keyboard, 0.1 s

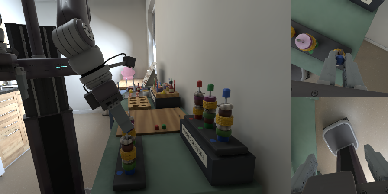R -424 86 451, 0 100 0, -94 0 -34, 94. L -58 156 372, 38 91 15, 34 1 -94, 17. Base. Camera 317, -1 23 97, 100 4 0

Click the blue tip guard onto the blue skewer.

L> r2 x1
